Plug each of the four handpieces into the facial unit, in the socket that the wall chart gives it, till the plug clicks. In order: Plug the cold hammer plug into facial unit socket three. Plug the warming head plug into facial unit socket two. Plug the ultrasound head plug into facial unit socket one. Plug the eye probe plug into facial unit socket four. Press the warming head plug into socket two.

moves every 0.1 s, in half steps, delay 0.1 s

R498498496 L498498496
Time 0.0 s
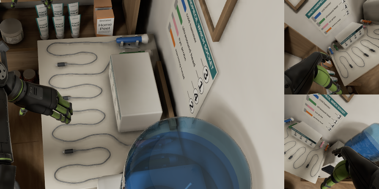C558 R462731377500600500599500511096t515488623i521606624m504606625r487607622l472604602e446700299 L434749489501600500401501489096t515512623i521394624m504394625r487393622l472396602e350746496

B500497494
B500489479
R499498495 L499496495 B500479461
B499472449
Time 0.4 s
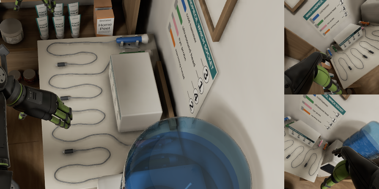C558 R462731367500600500600500505096t515488623i521606624m504606625r487607622l472604602e442701289 L442749481501600499400501495096t515512623i521394624m504394625r487393622l472396602e358745492

B499471446
B499474451
B499482466
B500492485
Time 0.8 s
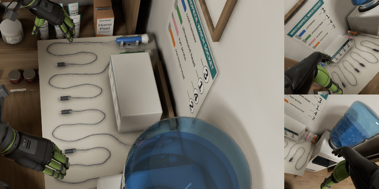C558 R463731338500600501600500491096t515488623i521606624m504606625r487607622l472604602e432700267 L458748453500600500400500509096t515512623i521394624m504394625r487393622l472396602e377746479

hold
hold
hold
hold
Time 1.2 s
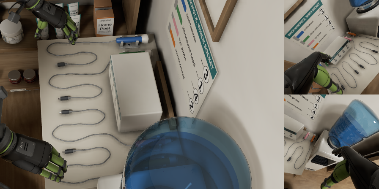C558 R463731341500600500600500491096t515488623i521606624m504606625r487607622l472604602e432700267 L458749456500600499400501509096t515512623i521394624m504394625r487393622l472396602e377746479

L498492489
hold
hold
hold
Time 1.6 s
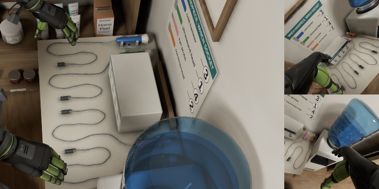C558 R463731339500600500600500491096t515488623i521606624m504606625r487607622l472604602e432700267 L458749454501600500400501509096t515512623i521394624m504394625r487393622l472396602e377746479

hold
L498504506500506500500t500495501i500505501m500506500r500506500l500504502
L498514512500512500500t500489501i500512501m500512500r500512500l500509505
L500526523500520500500t500488501i500514501m500512500r500512500l500507504
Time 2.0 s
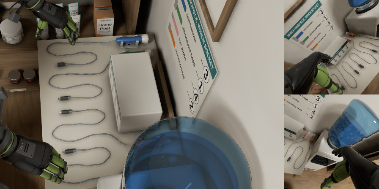C558 R463731339500600500600500491096t515488623i521606624m504606625r487607622l472604602e432700267 L458750457500600499401500513090t515506624i521401626m504400625r488400622l472400605e377747479

L502536532498526499500t500487500i500511500m500512500r500512500l501506503
L502544537498530499500t500488500i500511500m500512500r500512500l501510503
L501548539498534499500t500488500i500511500m500512500r500512500l500511502
L502550537500536500500t500488500i500511500m500512500r500512500l500512501
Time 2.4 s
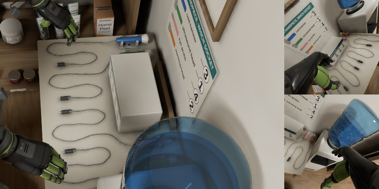C558 R463731339500600500600500491096t515488623i521606624m504606625r487607622l472604602e432700267 L459760465500600498406501535059t515490624i521417626m504416625r488416622l473413609e375753477

L501550534500534500500t500489500i500512500m500512500r500512500l500512500
L500552532498536499500t500491500i500512500m500512500r500512500l500512500
L500554532498536499500t500491500i500506500m500505500r500505500l500505500
L500554530498536499500t500498500i500504500m500505500r500505500l500505500
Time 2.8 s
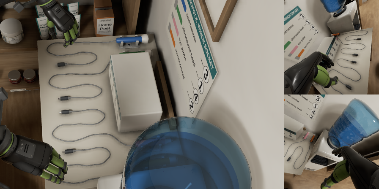C558 R463731339500600500600500491096t515488623i521606624m504606625r487607622l472604602e431700267 L460774473500600496421502561031t515477625i521431626m504430625r488430622l472427609e376755476

L502554526500538500500t500497500
L500556523500538500500t500498499i500503499m500501499r500502500l500503500
L499558521498538499500t501489498i500506499m500502499
L500558517498538499500t500497500i500502500m500501500e536486500
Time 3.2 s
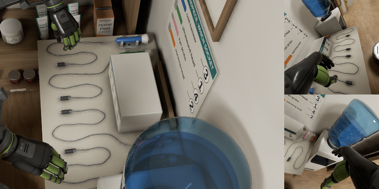C558 R463731339500600500600500491096t515488623i521606624m504606625r487607622l472604602e431700267 L461787479498600495441503581021t516471623i521436625m504433625r488432622l472430609e381752477

L501560515500538500500t500494499i500503499m500503500e544494494
L500560513500538500500t499504501i500497501m500500501
L499560508500538500500
L501558504500536500500i500497501
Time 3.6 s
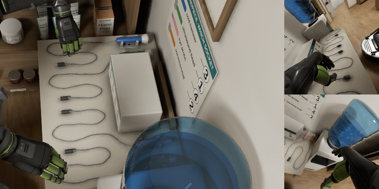C558 R463731339500600500600500491096t515488623i521606624m504606625r487607622l472604602e432700267 L461799482497600496462503593023t515472624i521434626m504434625r488432622l472430609e391754474

L499552502500534500500m500499500
L498538499500526500500
L499524497500518500500
L497512497
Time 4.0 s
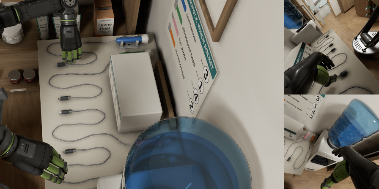C558 R463731339500600500600500491096t515488623i521606624m504606625r487607622l472604602e431700267 L462809482496600495482504598026t515474624i521433626m504433626r488432622l472430609e401757469

hold
hold
hold
hold
hold
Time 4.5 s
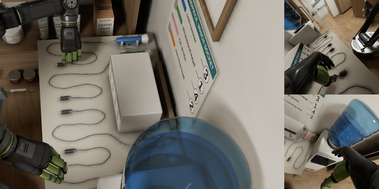C558 R463731339500600500600500491096t515488623i521606624m504606625r487607622l472604602e431700267 L461809482496600496482503598026t515474624i521433626m504433626r488432622l472430609e401757469

L497496497
L495494496
L495494496
hold
hold
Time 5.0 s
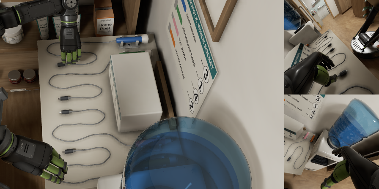C558 R463731339500600500600500491096t515488623i521606624m504606625r487607622l472604602e431700267 L461809482496600496482503598026t515474624i521433626m504433626r488432622l472430609e400757469

L494502500
L488508504
L485518506499500502500
L485530506
L489538502500498500500
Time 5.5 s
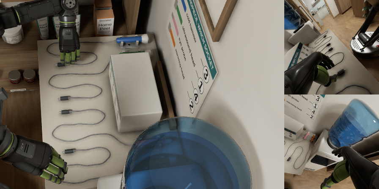C558 R463731339500600500600500491096t515488623i521606624m504606625r487607622l472604602e431700267 L459812483495600495482504598026t515474624i521433626m504433626r488432622l472430609e401758469

L492538499
L495528496
L497516497
L497506497
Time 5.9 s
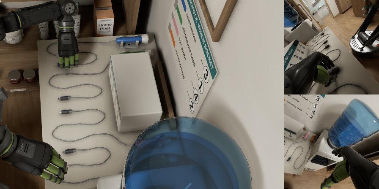C558 R463731339500600500600500491096t515488623i521606624m504606625r487607622l472604602e431700267 L458820484495600495481504598026t515474624i521433626m504433626r488432622l472430609e401760467

hold
hold
hold
L498498499
L498500499
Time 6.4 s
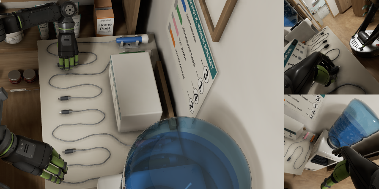C558 R463731339500600500600500491096t515488623i521606624m504606625r487607622l472604602e431700267 L458821484495600496481504598026t515474624i521433626m504433626r488432622l472430609e402760467

L497502497
hold
L497496497
hold
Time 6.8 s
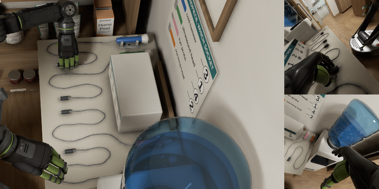C558 R463731339500600500600500491096t515488623i521606624m504606625r487607622l472604602e432700267 L458821484495600496481503598026t515474624i521433626m504433626r488432622l472430609e402760467

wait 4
L499498496t500499500i500502500m500501500r500503500l500503500
L500500494t501493499i500505499m500502499r500507500l500508500
L500500494t501485497i500509498m500504499r500507500
Lt502477493i500512496m500506498r500505500
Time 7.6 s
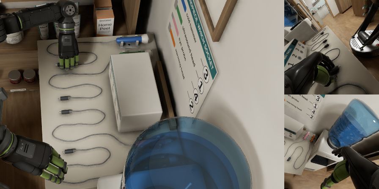C558 R463731339500600500600500491096t515488623i521606624m504606625r487607622l472604602e432700267 L458821483495600496481503598020t515471624i521437625m504434625r488437622l472435609e402760467

Lt502479492i499511496m500507498r500503500l500502500
Lt502482493i499512496r500503500l500502500
Li499513496m500504499l500502500
Lt503483493m500504499l500502500
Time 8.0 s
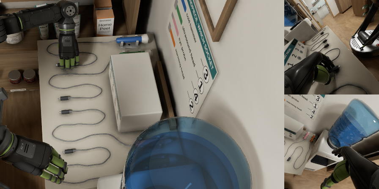C558 R463731339500600500600500491096t515488623i521606624m504606625r487607622l472604602e432700267 L459821483495600495481504598009t515462622i521438625m504439624r487441622l472439609e402761467

Lt503482493i499514496m500505499r500502499l500502500
Lr500503499
Lt502481493i500515495l500501500
L498486495503494499500
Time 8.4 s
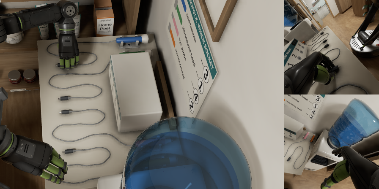C558 R463731339500600500600500491096t515488623i521606624m504606625r487607622l472604602e432700267 L459821483495600495481504598008t515462622i520438626m504440624r487442622l472441609e402760467

L499476491503484499500i499516494m501506498r500503500l500502500
L501470485504462501500
L503470478506442502500
L506472470506430500500t503480492i500516495
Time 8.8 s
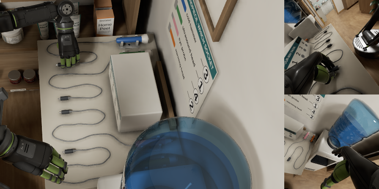C558 R463731339500600500600500491096t515488623i521606624m504606625r487607622l472604602e432700267 L459817481495600497462501593008t515462623i520438625m504440625r487443622l472443609e389760472

L509474467506424500500
L511476463504424501500
L513478462503428503500
L516482461503434503500
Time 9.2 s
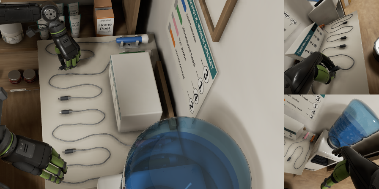C558 R462731339500600500600500491096t515488623i521606624m504606625r487607622l472604602e431700267 L462812474495600499420496559008t516463623i522438626m505441625r487443622l472443609e373757475

L516484461503438503500
L513488462501440503500
L513488462501442503500
L516488461501444504500
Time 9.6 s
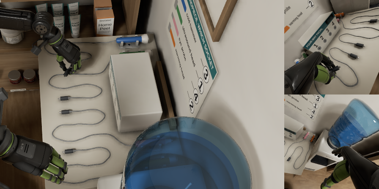C558 R463731339500600500600500491096t515488623i521606624m504606625r487607622l472604602e432700267 L465810466492600497402493518008t516463623i522438626m505441625r487443622l472443609e371755476

L516488459501444504500
L518492455499438504500e535520491
L520492450499430504500e547540480
L523492440498418506500e568564462
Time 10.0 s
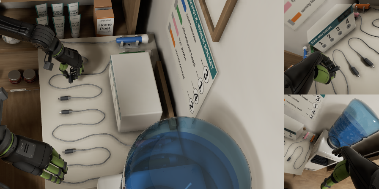C558 R463731339500600500600500491096t515488623i521606624m504606625r487607622l472604602e432700267 L470808455491599492406489467008t516463623i522438626m505441625r487443622l472443609e378759474

L527492433496408505500
L530494430496404505500
L529496429494402504500t502479491i498517494m500506498r501503499l501501500
L522500438494410504500
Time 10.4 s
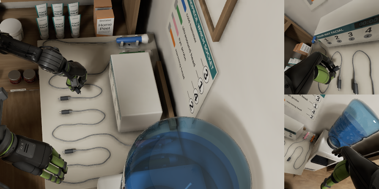C558 R463731339500600500600500491096t515488623i521606624m504606625r487607622l472604602e432700267 L475807443494599484442484420008t516463623i522438626m505441625r487443622l472443609e398776459

L516502448494426504500e573520436
L513504456495434502500e565464489
L510506465494438500500e561430519
L507506475496440501500e552434516
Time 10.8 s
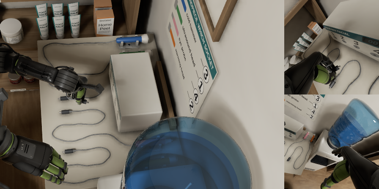C558 R463731339500600500600500491096t515488623i521606624m504606625r487607622l472604602e432700267 L480809432503598479494479402008t516463623i520438626m504441625r488444622l473444609e413771453

L503504480496452501500e540456501
L503502486496466501500e525476496
L501500492498482499500e511488498
L498498495
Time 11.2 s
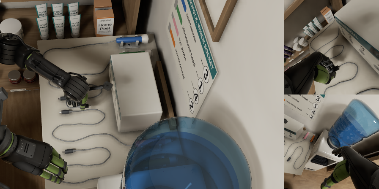C558 R463731339500600500600500491096t515488623i521606624m504606625r487607622l472604602e432700267 L481810428510597478525477406008t516463623i520438626m504441625r488444622l473444609e419765453

L496496499498500499500
hold
L498498499
hold
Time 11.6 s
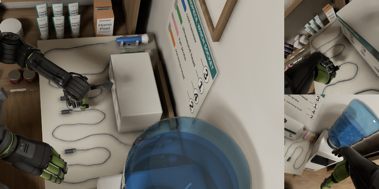C558 R463731339500600500600500491096t515488623i521606624m504606625r487607622l472604602e432700267 L481810428510597478525476406008t516463623i520438626m504441625r488444622l473444609e418765453

hold
L499498497
hold
L499498497
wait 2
L508498503
L521498507500502500500e514486496
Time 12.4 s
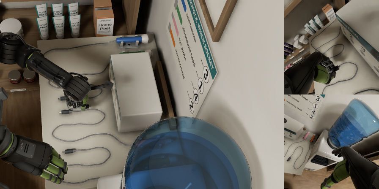C558 R463731339500600500600500491096t515488623i521606624m504606625r487607622l472604602e432700267 L482810428510597478525476406008t516463623i520438626m504441625r488444622l473444609e419765453

L538500511501506498500e523476495
L554500516501510496500
L562498517
L561496515501504498500
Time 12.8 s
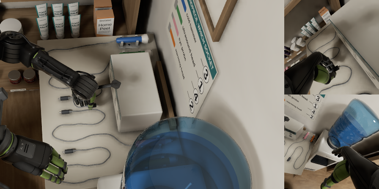C558 R463731339500600500600500491096t515488623i521606624m504606625r487607622l472604602e432700267 L493811432510597477520476405008t516463623i520438626m504441625r488444622l473444609e424761450

L551496511
L538496507
L524496504
L514496503
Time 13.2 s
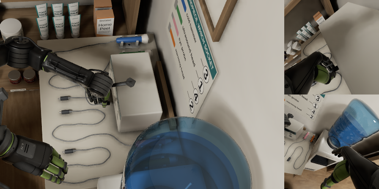C558 R463731339500600500600500491096t515488623i521606624m504606625r487607622l472604602e432700267 L502811434510597477519476405008t516463623i520438626m504441625r488444622l473444609e430759445

L511498499
L509498499
L506496500
hold
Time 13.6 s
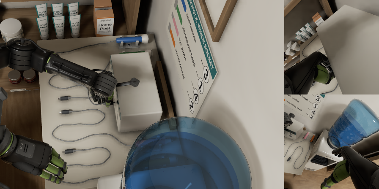C558 R462731339500600500600500491096t515488623i521606624m504606625r487607622l472604602e432700267 L504811434510597477519476405008t515463623i520439626m504441625r488444622l473444609e431759443

hold
L507496498t503477490i500518493m500507497r500503499
L513496498t503476489
L515494499i500519493
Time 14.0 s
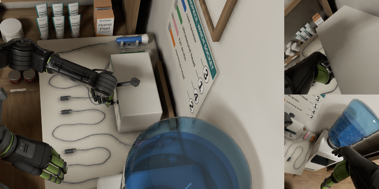C558 R462731339500600500600500491096t515488623i521606624m504606625r487607622l472604602e432700267 L505811435509597477520476405008t514463623i520439626m504441625r487444622l473444609e432758442

L515494499
L518494498t505476490l500501500
L518494498
hold
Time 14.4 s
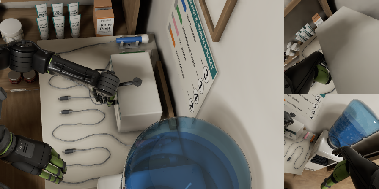C558 R462731339500600500600500491096t515488623i521606624m504606625r487607622l472604602e432700267 L506811435509597477520476405008t514463623i520439626m504441625r487444622l473445609e433758440

L513494498
hold
hold
L513494498
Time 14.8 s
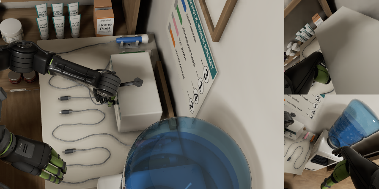C558 R462731339500600500600500491096t515488623i521606624m504606625r487607622l472604602e432700267 L506811435509597478520476405008t513463623i520439626m503441625r487444622l473445609e433758440

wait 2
L507496498501500498500t504483493i500513495m501504498r500499500l499496500
L503496499500500500500t503499499i501503498m501497500r500493500l499490500
L501496498t502510501i501495499m500492500r501492499l500491500
L496492499t502511501i501494499m500492500r501490499l500492500
L485482495t501511501m500494500l500493500
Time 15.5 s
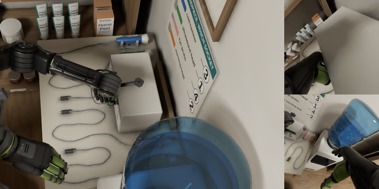C558 R463731339500600500600500490096t515488623i521606624m504606625r487607622l472604602e432700267 L506811434509597477520476405021t515470624i521434625m504434625r488435621l472435609e433758441

L472468490500506500500t500508501m500498500r500497500l500495500
L460462482504536501500t500502501i500500501
L452466473506570500500t500498500m500501500e463488557
L450474466506592500500i500501500e454482565
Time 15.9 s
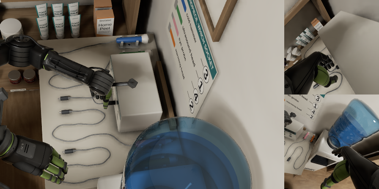C558 R463731339500600500600500491096t515488623i521606624m504606625r487607622l472604602e432700267 L499804431503598479494479402028t515476625i521432626m504432625r488432621l472430609e427757450

L454482461506600500500
L457490453507604498500
L459494448506604496500
L459496441505604493500
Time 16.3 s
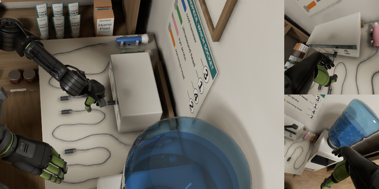C558 R463731339500600500600500491096t515488623i521606624m504606625r487607622l472604602e432700267 L489802422491599487427485433026t515474624i521433625m504433625r488432621l472430609e416753461

L461500436503604492500
L465504431501604492500e470482526
L470506426498604493500
L476508428496602492500
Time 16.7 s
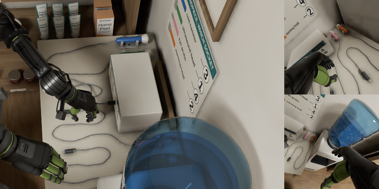C558 R463731339500600500600500491096t515488623i521606624m504606625r487607622l472604602e432700267 L482803408491600496400491504026t515474624i521433625m504433625r488432621l472430609e410750467

L480510434496598492500
L485510444494588494500
L489512452493580495500
L494512462493574495500
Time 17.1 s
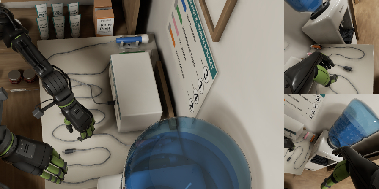C558 R463731339500600500600500491096t515488623i521606624m504606625r487607622l472604602e432700267 L478806395494600498429497571026t515474624i521433625m504433625r488432621l472430609e411751466

L496512469493570495500
L495514477494568498500
L495514484494564498500
L498512489494552498500
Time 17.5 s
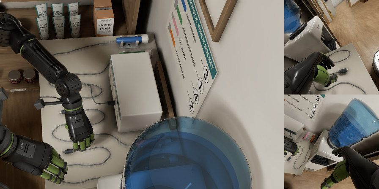C558 R463731339500600500600500491096t515488623i521606624m504606625r487607622l472604602e432700267 L478809391495600496466502594026t515474624i521433625m504433625r488432621l472430609e416754461

L498508495496538499500
L497502497498520499500
hold
L498498499
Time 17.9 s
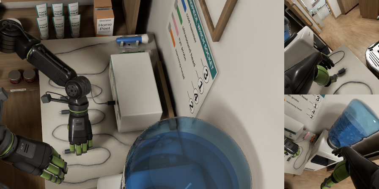C558 R463731339500600500600500491096t515488623i521606624m504606625r487607622l472604602e432700267 L478810390495600495483504598026t515474624i521433625m504433625r488432621l472430609e418756459

hold
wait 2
L497504497
L493512495
L491522497
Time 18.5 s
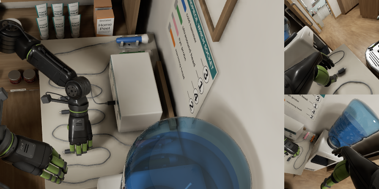C558 R463731339500600500600500491096t515488623i521606624m504606625r487607622l472604602e432700267 L478812390495600495482504598026t515474624i521433625m504433625r488432621l472430609e418757458

L489528496503498499500
L489532496
L491532495t500497500i500503500m500503500r500503500l500503500
L495524496t500494499m500501500
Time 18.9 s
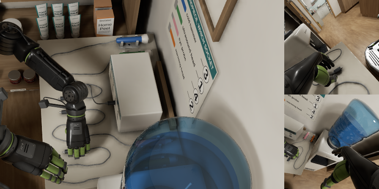C558 R463731339500600500600500491096t515488623i521606624m504606625r487607622l472604602e432700267 L476819389495600496482503598025t515473624i521434625m504433625r488433621l472431609e417759458

L497514497t500497500m500502500
L496506499t500493498i500503499m500502499
Lt500502500i500499500m500499500
Lt500494498i500504499m500501499r500505500l500505500
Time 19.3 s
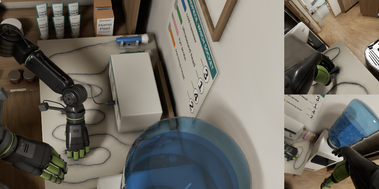C558 R463731339500600500600500491096t515488623i521606624m504606625r487607622l472604602e432700267 L476821389495600496482503598016t515468623i521437625m504435624r488435621l472433609e417760458

L498498499t501486496i499508498m500504499
Lt502479492i499512496m500506498
Lt502482494
Lt503483493i500512496m500503499r500501500l500501500
